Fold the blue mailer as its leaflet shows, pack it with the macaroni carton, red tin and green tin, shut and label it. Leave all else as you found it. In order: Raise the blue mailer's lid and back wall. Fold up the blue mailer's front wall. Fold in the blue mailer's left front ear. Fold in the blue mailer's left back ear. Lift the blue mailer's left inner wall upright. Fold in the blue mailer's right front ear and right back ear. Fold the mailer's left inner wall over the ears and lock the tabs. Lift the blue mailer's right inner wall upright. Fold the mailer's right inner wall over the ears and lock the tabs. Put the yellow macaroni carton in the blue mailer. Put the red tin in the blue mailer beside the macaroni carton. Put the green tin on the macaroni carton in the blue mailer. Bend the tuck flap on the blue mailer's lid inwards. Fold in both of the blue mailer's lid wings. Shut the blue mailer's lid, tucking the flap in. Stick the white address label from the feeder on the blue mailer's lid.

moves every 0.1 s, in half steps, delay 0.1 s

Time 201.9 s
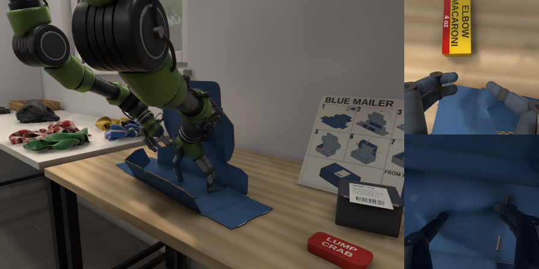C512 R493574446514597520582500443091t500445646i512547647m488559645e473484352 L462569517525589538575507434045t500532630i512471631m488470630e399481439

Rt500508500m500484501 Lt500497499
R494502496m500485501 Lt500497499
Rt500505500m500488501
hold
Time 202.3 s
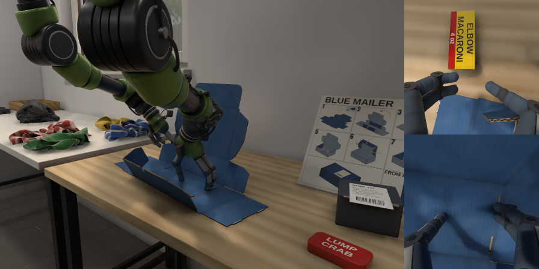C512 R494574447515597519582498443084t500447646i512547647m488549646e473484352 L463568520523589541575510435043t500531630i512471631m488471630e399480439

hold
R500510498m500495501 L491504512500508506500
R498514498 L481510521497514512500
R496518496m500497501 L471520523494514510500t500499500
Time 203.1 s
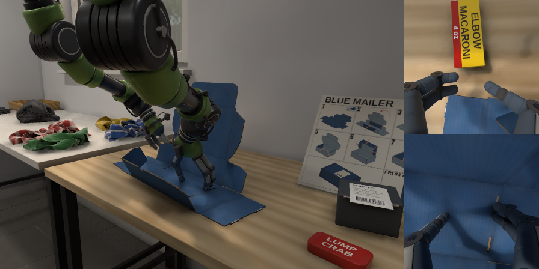C512 R493574447516597519582498443078t500451645i512547647m488545646e473484353 L459572522522591535570511429041t500529630i512471631m488471630e401477448

Rm500498502 L472512447499504486500
Rm500499502 L467508426503504486500
L472504415505502488500
Rm500500503 L484502409504502492500t500501500
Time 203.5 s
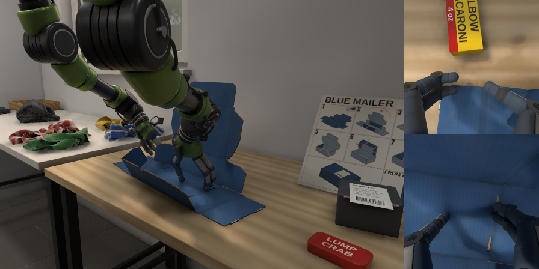C512 R493574447516597518582498443078t500452645i512547647m488546646e473484353 L454575515530590531568503426041t500529630i512471631m488471630e397479443

L500500406504500494500
Rt500498500m500501503 L520500409
L536500414502500498500
Rm500502502 L549500426502500498500
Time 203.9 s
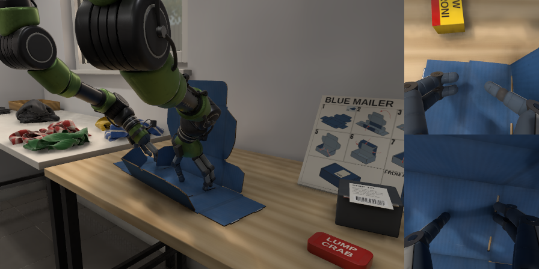C512 R493574447516597518582497443078t500452645i512547647m488546646e473484353 L453576500534588533567502426041t500529630i512471631m488471630e391483427

L557502436504500496500t500501499
Rm500503502 L564504453508500490500
L562504465511500488500
Rt500497500m500504502 L547502482509500488500
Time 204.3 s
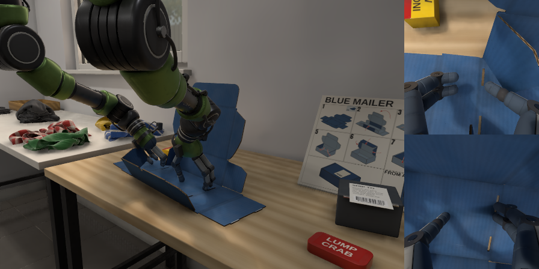C512 R493574447516597518582497443078t500452645i512547647m488546646e473484353 L462576489536587535568502426042t500530629i512471631m488471630e389484420

L526500491
Rm500505502 L512500499t500500501
L506500500
Rm500506502
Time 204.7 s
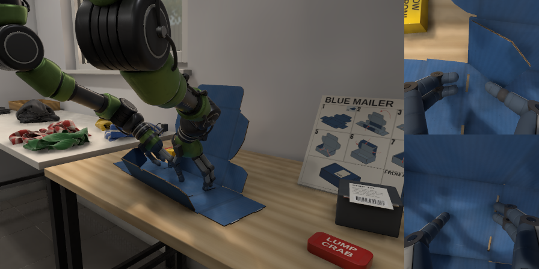C512 R493574447516597518582497443078t500451645i512547647m488546646e473484353 L468576486540583538568501426041t500530629i512471631m488471630e389484420

Rt500498501 L506500500
Rm500507502
hold
Rm500507501 L504502500
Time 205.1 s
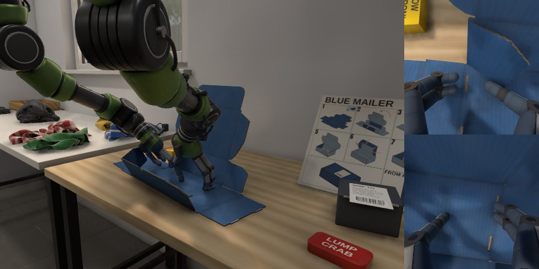C512 R493574447516597518582497443078t500451646i512547647m488546647e473484353 L468576487540583538568501426041t500530629i512471631m488471630e390484420

Rt500497500m500508501 L504502500t500500501
hold
Rm500508501 L504500500
Rt500497499m500509501
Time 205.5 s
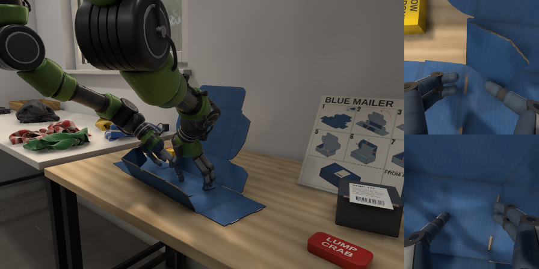C512 R493574447516597518582497443078t500451646i512547647m488546647e473484353 L469576487540583538568501426041t500530630i512471631m488471630e390484420

hold
hold
Rm500509501
Rm500510501 Lt500500499
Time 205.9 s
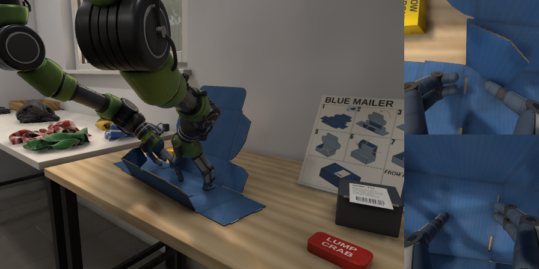C512 R493574447516597518582497443080t500450645i512547647m488547646e473484353 L469576487540583538568501426041t500529630i512471631m488471630e390484420

Rt500499500
hold
L502502500t500501500
Rm500511501 L502502502
hold
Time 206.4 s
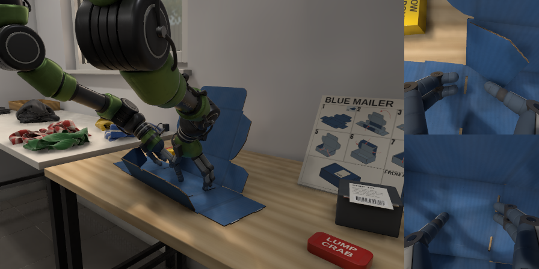C512 R493574448516597518582497443080t500450645i512547647m488547646e473484353 L469576487540583538568501426041t500529629i512471631m488471630e390484420

Rt500500501
hold
hold
Rm500512501
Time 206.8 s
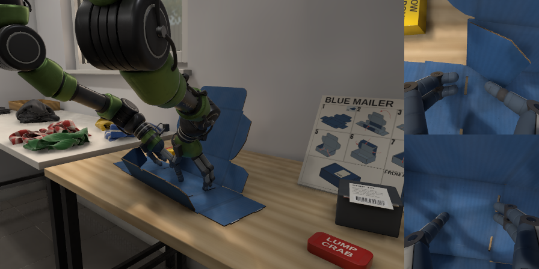C512 R493574448516597518582497443080t500450646i512547647m488547646e473484353 L469576487540583538568501426041t500530629i512471631m488471630e390484421

R502520492e500508498 Le496508494
Re498520492 Lt500501501e492520490
Re497530488 Le489530485
Rt500500499e497532488 Le489532485
R502522492
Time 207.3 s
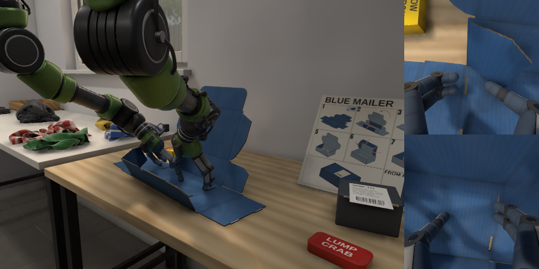C512 R493574448516597518582497443080t500451646i512547647m488547647e473486352 L469576487540583538568501426042t500530630i512471631m488471630e389486420

Re498516494 Le494516494
Rm500512500
hold
Rm500512500 Lt500499500
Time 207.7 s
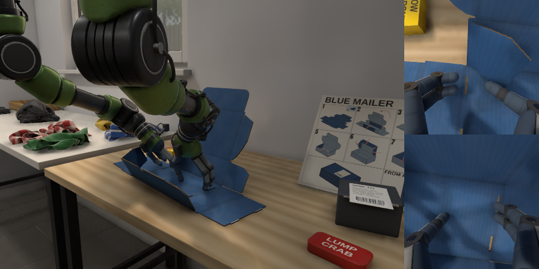C512 R493574448517597518582497442080t500451645i512547647m488548647e473489351 L469576487540583538568501426042t500530630i512471631m488471630e388490418

hold
Rt500500501m500512501
Lt500501499i500499500
L486500509498502504500t500503499i500498500m500498500
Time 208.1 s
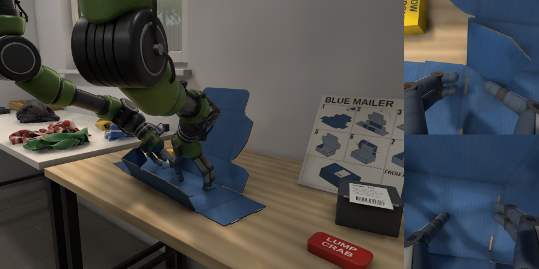C512 R493574448516597518582497443080t500451645i512547647m488548646e473490351 L469576487540583538568501426041t500529630i512471631m488471630e388490418

R502522492502498502500 L461500524492502506500t500504500
R500522494500498502500 L436500545488502507500
L423498563484504505500t500502500i500499500
R500522494498498500500 L421496571480506505500t500501500
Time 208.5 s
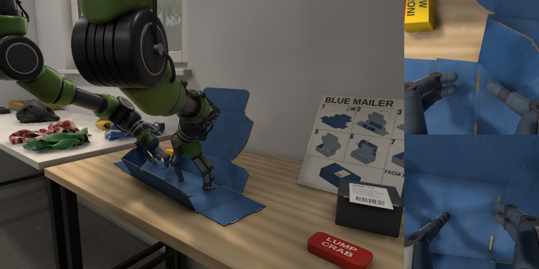C512 R493574448516597518582497443079t500452646i512547647m488548647e473490351 L462576491538586534567500425046t500533629i512470631m488469630e388490419

R500524494 L421492571476506507500t500499500
R498524496 L425490557469506511500
R500524496498498498500t500498500 L432488543465504514500
Rt500497500 L439488531461504518500
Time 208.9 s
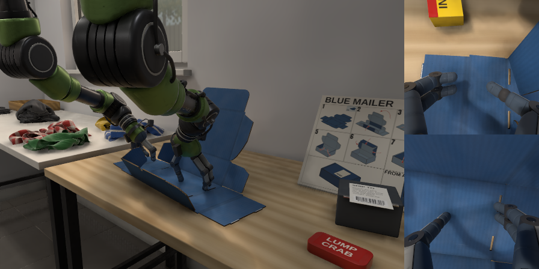C512 R492574448516597518582497443078t500453645i512547647m488550647e473490351 L449575501536591520564491424046t500532629i512469631m488469630e391489429

R502524494t500496500m500509500 L441486525461504520500
Rt500495501m500508500 L443486523461504520500
Rt500494501m500507500 L443486523461504520500
Rt500493501 L447496522463504518500
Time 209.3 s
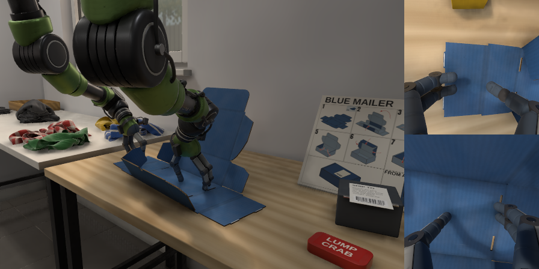C512 R492574448516597517582496443078t500454645i512547647m488551647e473490352 L438573505527596498564481425046t500532629i512469631m488469630e393486442

Rm500506500 L455512520467504517500
Rt500492500m500506499 L469518513477502511500
Rm500505499
Rt500491500
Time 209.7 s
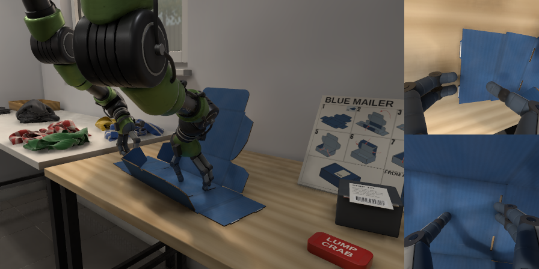C512 R492574448516597518582497443078t500454645i512547647m488551647e473490351 L431574508519596481564473428046t500532629i512469631m488469630e395479459

Rm500504500
Rt500490501 L500500500
Rm500504501 L500500500
Rm500503501
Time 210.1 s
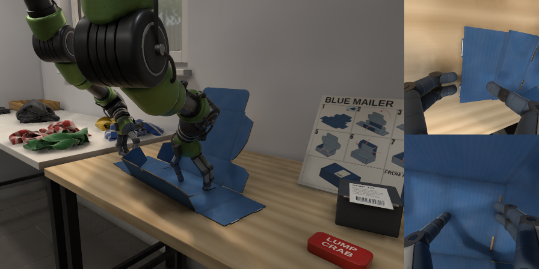C512 R492574448516597518582498443079t500453645i512547647m488550646e473490351 L430574508519596480565473429046t500532629i512469631m488469630e395477461

Rt500489500
R500524496m500503501 B500501500
R504524496 L504500500 B499503499
R506524498t500489499m500502501 L506500498 B498506497
R510524500496496496500t500488499 L508500498498498500500 B496508495
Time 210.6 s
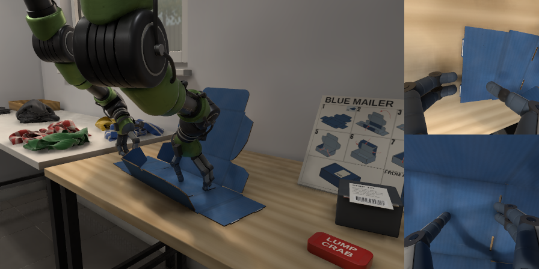C512 R492574448515597518582498443079t500453646i512547647m488549646e472490351 L430574508518596480564473428046t500532629i512469631m488469630e395477461

R514524501 L508502496498496500500 B494510493
R516524501498494498500m500501501 L508502496 B493512492
R518524499 L510500494500496500500 B493514491
R518524499498494498500m500500501 L512500495500496500500 B493514491
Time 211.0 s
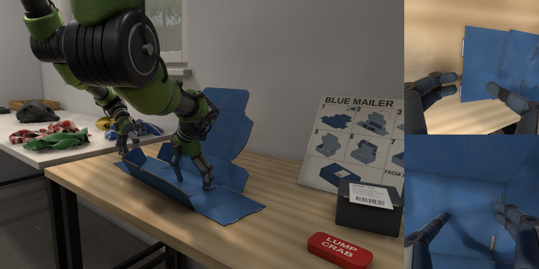C512 R492574448516597518582497443083t500450645i512547647m488551646e469489353 L430574508518596480564473428046t500532629i512469631m488469630e393478462

R518524499m500498501 L514500495500494500500 B493513491
R518524499496494498500m500497501 L514500497 B494512491
R516524497m500496501 L512500497500496500500 B494511492
R514524497498496498500t500492500m500496501 L510500496 B495510493
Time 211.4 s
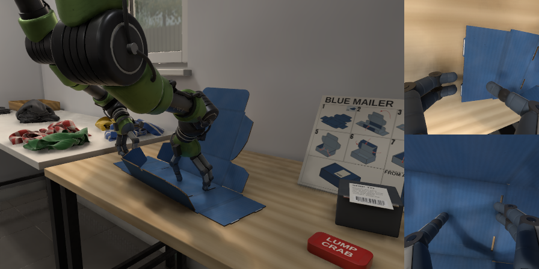C512 R492574448516597518582497442083t500449645i512547647m488552646e464489355 L430574508518596480564473428046t500532629i512469631m488469630e389479462

R510524496498496498500t500493500m500495501 L508500496500498500500 B496507495
B498504497
R502524496t500494500m500494501
L504500498
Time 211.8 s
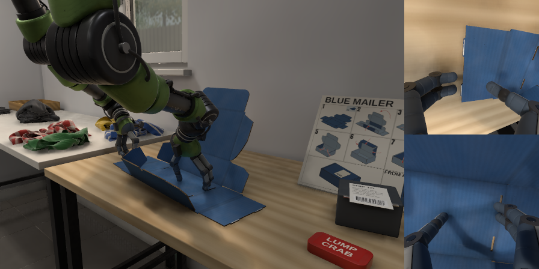C512 R492574448516597518582497443084t500448645i512547647m488551646e461489356 L430574508518596480564473428046t500532629i512469631m488469630e388479463

Rt500495501m500493501
Rt500497501
Rm500493502
Rt500499501
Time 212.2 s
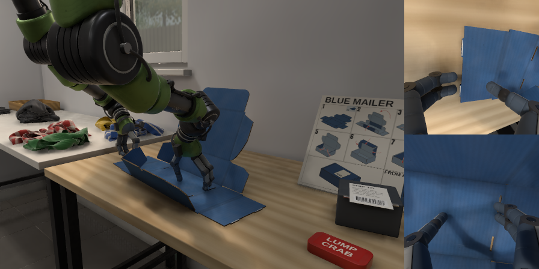C512 R492574448516597518582497443084t500447646i512547647m488550646e461489357 L430574508518596480564473428046t500532629i512469631m488469630e388479462

hold
Rt500500501m500492501
R498524496
Rt500501500m500491501
hold
Rt500502500m500491501
Rt500503501m500490501
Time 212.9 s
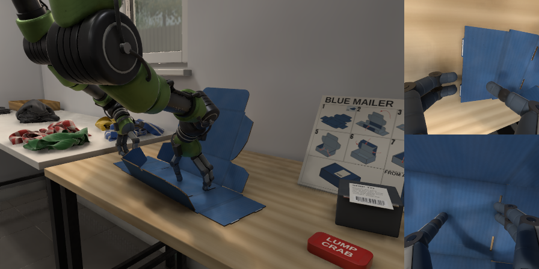C512 R492574448516597517582497443084t500448645i512547647m488550646e461489357 L430574508518596480564473428046t500532629i512469631m488469630e388479462

R500500500500500500500t500504501 L502504500
Rm500489501 L504518496
Rt500505501 L508530494500498500500
Rm500490500 L509526488
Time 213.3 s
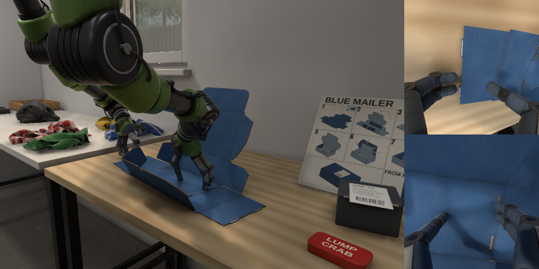C512 R492574448516597517582497442081t500450646i512547647m488548647e461489357 L431576508518596479564473428046t500532629i512469631m488469630e388479463

L511512484
L513504477
Rm500497500 L517502473m500499501
Rt500501499m500500501 L515502477i500499501
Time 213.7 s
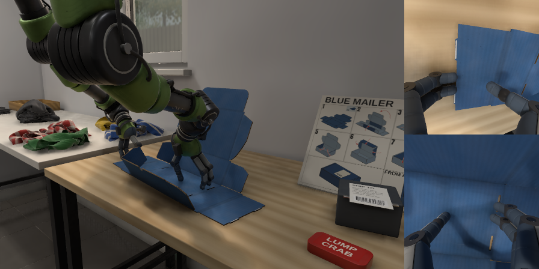C512 R492574449516597517582497442074t500453646i512547647m488540647e461489356 L432578506518596480565473429046t500532629i512469630m488469630e389479463

Rm500502500 L511502482i500500501
Rt500499499m500503500 L505498486m500501501
Rt500498500m500503500 L502494490
Rm500503500 L502488492i500501501m500502501
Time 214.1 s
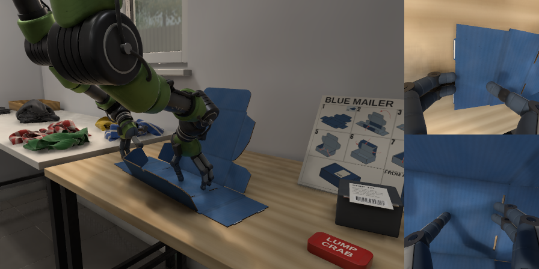C512 R492574449516597517582496443076t500453645i512547647m488544647e461489356 L434578505518596480565473429047t500532629i512468630m488468630e389480461

Rm500503500 L502482494m500502501
R500502496 L502476494i500502500
Rt500499500m500503500 L504472492
Rt500498500 L507468488i500502500m500503500
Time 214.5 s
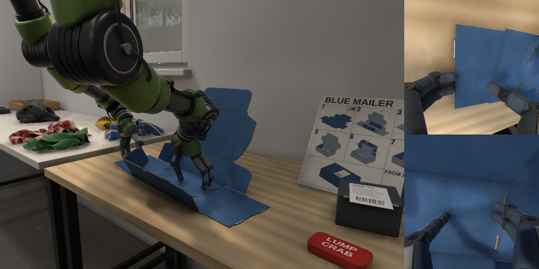C512 R492574449516597517582497443078t500452645i512547647m488547647e461489356 L434575504518596480565473429047t500532629i512468631m488468632e388481458

L511462486m500503499
L515458481
L519454477i500502499
L523458469
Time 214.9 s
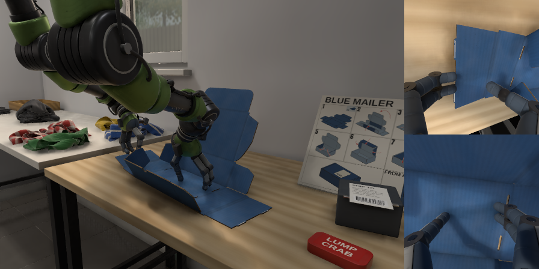C512 R492574448516597517582497442080t500451645i512547647m488549647e461489356 L436569502518596480565473429046t500532629i512469631m488469632e387483453

L528460465m500503499
Rm500499500 L532468461
L532472461i500499500m500499500
Rm500498500 L534480461
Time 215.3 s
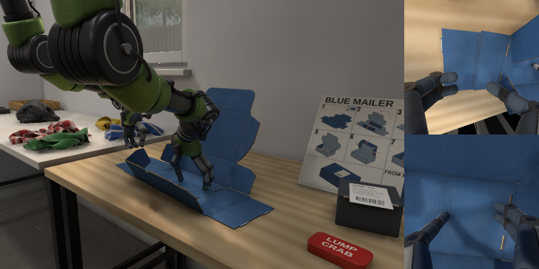C512 R492574448516597517582497442081t500451645i512547647m488549647e461489356 L440563497518596480565473429044t500532629i512470631m488471631e386486446

L532488461m500498500
L528494467
L521498473
L515498483
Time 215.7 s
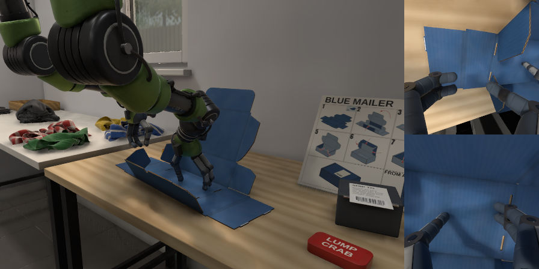C512 R492574448516597517582497442081t500450645i512547647m488549647e461489356 L446561491518596480565473429046t500532629i512469631m488469631e386487441

L509496488
Rm500498500 L504482494
L496472502498500498500
L475478527494500494500
